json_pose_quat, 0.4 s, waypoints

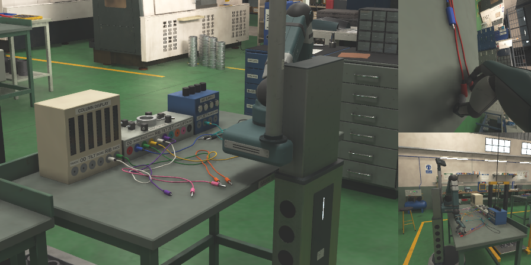R 147 -457 -1, -35 -37 -86, 72 -70 1, 16, tips 17 25 106, 17 69 107, 6 43 74. Base. Camera -1111 1775 767, 62 -73 -28, -76 -65 0
{"arm": {"position": [0.147, -0.457, -0.001], "rotation": [0.106, 0.889, 0.376, -0.240], "gripper": 0.016, "thumb": [0.017, 0.025, 0.106], "index": [0.017, 0.069, 0.107], "middle": [0.006, 0.043, 0.074]}, "base": [0.000, 0.000, 0.000]}

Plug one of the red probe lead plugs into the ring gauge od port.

{"arm": {"position": [0.146, -0.456, -0.003], "rotation": [0.104, 0.889, 0.377, -0.239], "gripper": 0.009, "thumb": [0.018, 0.029, 0.106], "index": [0.018, 0.062, 0.108]}}
